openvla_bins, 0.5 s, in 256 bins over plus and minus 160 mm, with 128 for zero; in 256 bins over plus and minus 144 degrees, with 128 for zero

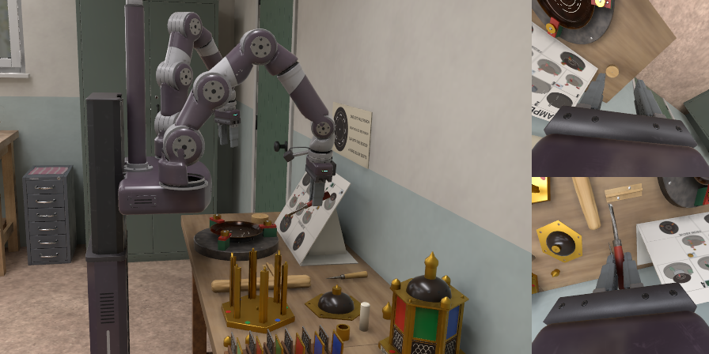R 144 66 1610, -5 93 37, -23 -37 90, 16. L -136 -128 2068, 4 96 28, -66 -19 73, 52. Base. Camera 1470, 3 -98 -22

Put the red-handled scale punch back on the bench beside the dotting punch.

128 128 128 128 128 128 1 128 128 128 128 128 128 142 170 151 128
